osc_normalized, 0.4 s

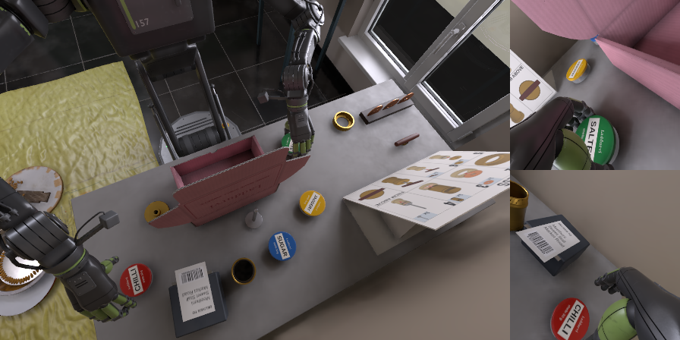R 633 -320 97, 0 0 -100, 100 8 0, 96, tips 15 -10 124, 21 103 125, 4 103 125, -12 104 122, -28 102 103. L 436 258 19, -2 2 -100, -99 13 2, 70, tips 15 -6 125, 21 -91 125, 4 -92 125, -12 -87 122, -27 -88 109. Base. Camera 720 -49 721, -32 20 -92, 42 90 5

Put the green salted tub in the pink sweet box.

[0.000, 0.000, 0.000, 0.000, 0.000, 0.000, -1.00, 0.000, 0.000, 0.000, 0.000, 0.000, 0.000, 0.000, 0.000, 0.000, 0.000, 0.000, 0.000, 0.000, 0.000, 0.000, 0.004, -0.051, 0.248, 0.000, 0.004, -0.069, -0.14, -0.001, 0.007, -0.004, 0.001, 0.010, 0.001, 0.000, 0.007, 0.001, 0.000, 0.007, 0.000, 0.000, 0.000, 0.000, 0.000, 0.000, 0.000]
